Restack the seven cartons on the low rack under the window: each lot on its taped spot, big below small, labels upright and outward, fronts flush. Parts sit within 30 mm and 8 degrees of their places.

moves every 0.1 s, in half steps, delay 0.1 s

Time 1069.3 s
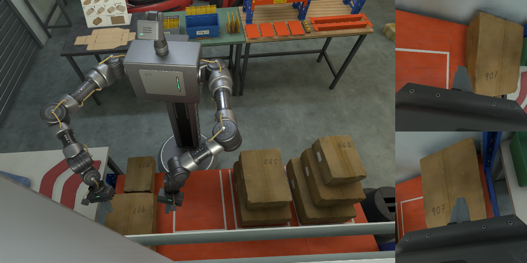C557 R378782317522583449403520490000e334700403 L446782317475589461403478511000e514699372

R427538442492490501500 L441538459494490498500
R446530453494494501500 L454530468494492498500
R463520467496496500500 L470520477496494498500
R483508483496498500500 L485510489
hold
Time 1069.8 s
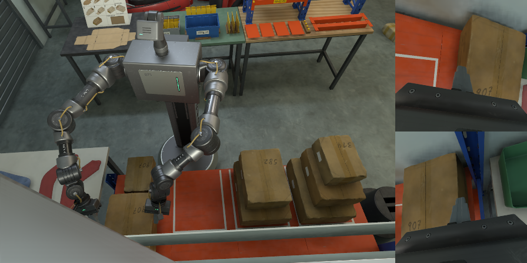C557 R365789307525581447403519483000e337707401 L436789310479588457402480506000e498705373

hold
L502498500
hold
R500510500 L500508500
R500526500 L500524500
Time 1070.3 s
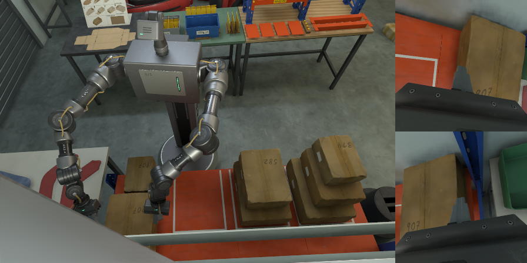C557 R365789307525581446403519483000e337708401 L435789310479588457402480506000e497706373

R502544502 L500544500e490522505
R504558500 L500558498
R508560501 L496560500
R512556503 L492556499
R518536501500502500500 L484536499498500500500
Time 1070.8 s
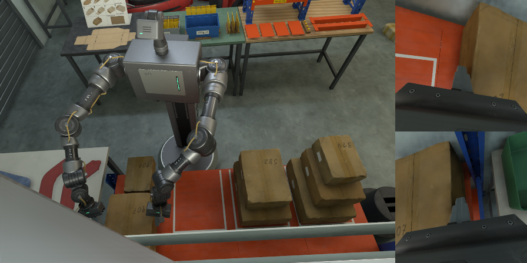C557 R366801307525581447403519483000e340715400 L435801310479588457402480506000e494712374

R524518502 L480518500
R526504500 L478502502
R530500500 L480498502
R536498499 L478498502
R542496499 L474494502
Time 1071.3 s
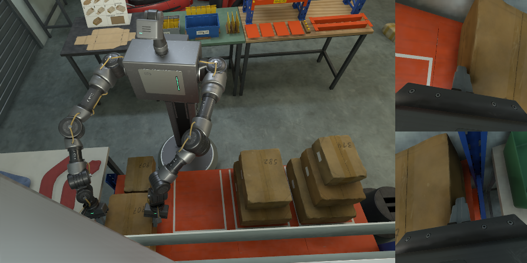C557 R368804307522581446402517486000e343718400 L432804310481588456402482505000e488717376

R544482498 L472480504
R544460498 L470458504
R542440497 L468438503
R540426501 L467428507
R540440507 L467440511
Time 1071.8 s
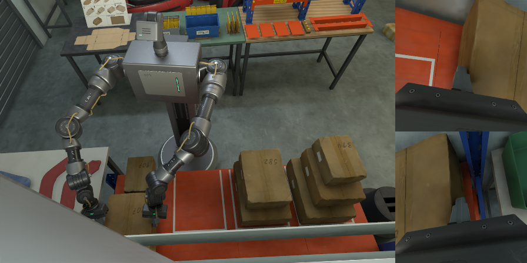C557 R369798306519582447402515487000e342712399 L432798309485589457401485504000e487711376

R540460505
R538478501 L465478507
hold
R540484499
L467482507
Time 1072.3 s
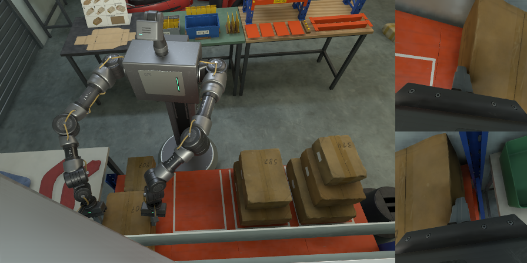C557 R368796306519583447402515487000e341711399 L432796309485589457401485504000e487710376

hold
hold
L467482507
hold
R540474501 L467472505
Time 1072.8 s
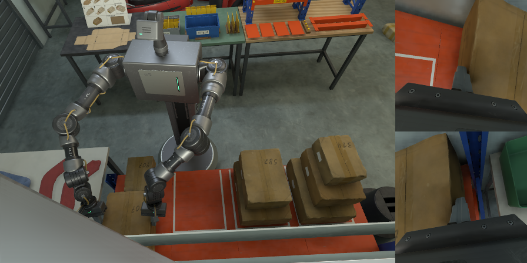C557 R368796307519582447402515487000e341711399 L432795309485589457401485504000e487710376

R540456501 L467456507
R540430503 L471430510
R542406505 L475408512
R555390513 L487392517
R571384520 L504386522
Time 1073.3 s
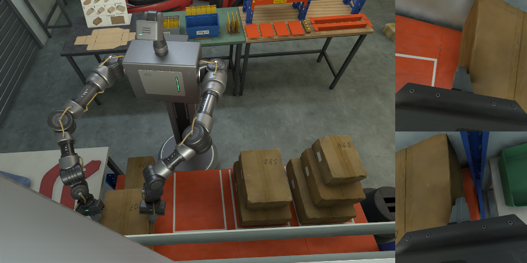C557 R369785307519583447402515487000e339705400 L433785310485589457401485504000e490704374

R592396530 L527398534497504512500
R611414539e502446502 L549414544e605438493
R626440549497492490500 L564442551e613454497
R634460553 L572462554
R634474555 L574476556
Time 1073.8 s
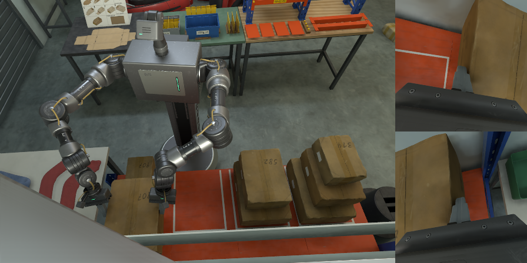C557 R388768316520582447402515486000e339691401 L452768319484589456401484504000e516688373

R632478553 L574480554
R632482555 L574484554
R630486557 L574488556
R630494557 L574496556499502510500
R628502557 L572504554e603508537
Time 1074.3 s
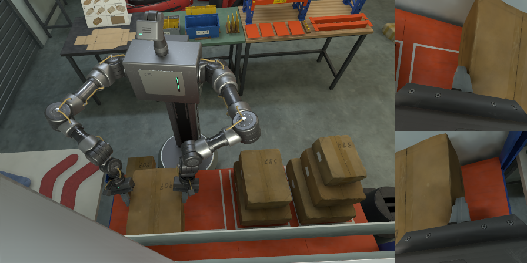C557 R410769327520582447402515486000e346690397 L473768330484589456401484504000e538687376

R626514555 L572516552e599514540
R622526554499492490500 L568526550
R616536552e568530480 L562538547
R610544551 L557546545
R606552549 L553552542
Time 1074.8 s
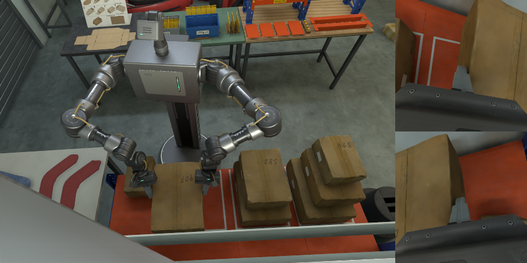C557 R432778338521582447402515485000e361695392 L496778341484589457401484503000e560692385

R604558549 L551556542
R601560546 L547558540
R597560544 L541558538
R577554536 L528554528
R554550527 L512550519e526536530
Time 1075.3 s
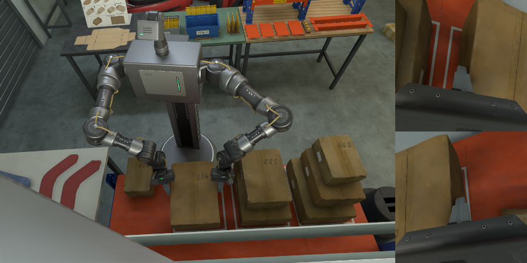C557 R452798347521582447402515485000e381711389 L515798351484589457401484503000e579707399

R529536514 L495534510e515524517
R515522509 L488520505e509516511
R511506507 L486504503e505506506
L486500503498502506500e502504502
R513500507
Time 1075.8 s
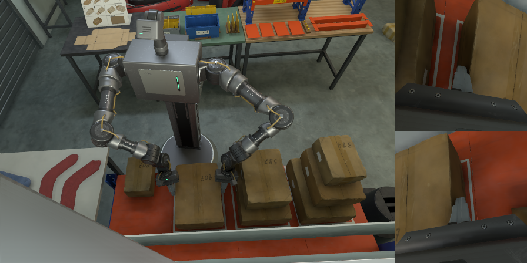C557 R453804348523581447403517484000e382716390 L517804352482588456402482504000e581710401

hold
hold
R508500505 L492500503
R500498504 L498500504
R492492503 L506494504
